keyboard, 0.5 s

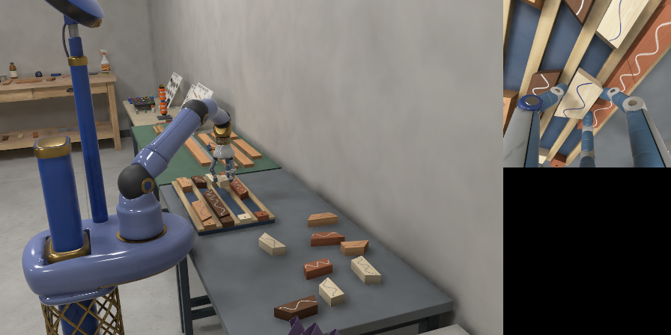R -136 712 2008, 0 100 0, 95 0 31, 49, tips 0 -42 151, 24 15 150, -24 15 150. Base. Camera 807, -1 32 95, 100 3 0

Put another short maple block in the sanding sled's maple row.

> x15 B 0 50 0.0
